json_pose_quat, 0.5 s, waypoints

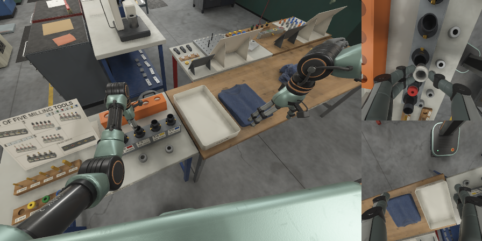R 394 -396 420, 0 0 -100, 0 100 0, 126, tips 0 -75 146, 12 74 147, -12 74 147. L 596 164 215, 0 0 -100, -89 -45 0, 23, tips 0 20 145, 12 -20 146, -12 -20 146. Base. Camera 126 -14 875, 56 -9 -82, -16 -99 0
{"right": {"position": [0.394, -0.396, 0.420], "rotation": [0.001, 0.000, -1.000, -0.001], "gripper": 0.126, "thumb": [0.000, -0.075, 0.146], "index": [0.012, 0.074, 0.147], "middle": [-0.012, 0.074, 0.147]}, "left": {"position": [0.596, 0.164, 0.215], "rotation": [0.001, -0.851, 0.525, 0.001], "gripper": 0.023, "thumb": [0.000, 0.020, 0.145], "index": [0.012, -0.020, 0.146], "middle": [-0.012, -0.020, 0.146]}, "base": [0.000, 0.000, 0.000]}

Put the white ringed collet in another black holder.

{"right": {"position": [0.394, -0.395, 0.421]}, "left": {"position": [0.606, 0.155, 0.206], "rotation": [0.000, -0.851, 0.525, -0.001], "gripper": 0.008, "thumb": [0.000, 0.009, 0.141], "index": [0.012, -0.011, 0.143], "middle": [-0.012, -0.011, 0.143]}}
